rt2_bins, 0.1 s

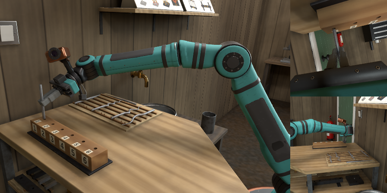R 997 296 969, 33 84 -42, -93 36 0, 8. Base. Camera 409 942 1282, 29 -90 -33, -95 -32 4

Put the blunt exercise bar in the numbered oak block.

0 127 128 123 128 128 128 255 128 128 128
